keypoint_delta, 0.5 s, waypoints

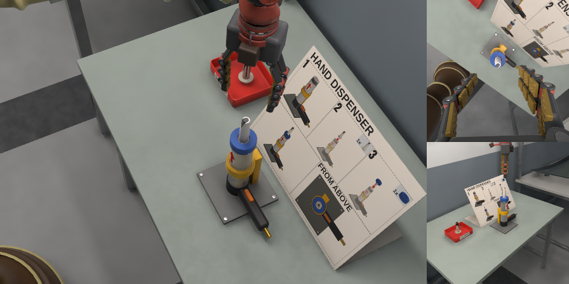R 89 876 642, 0 100 -1, 93 0 -37, 82. Camera 2041, 2 86 52, 100 -2 0

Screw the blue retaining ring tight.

done
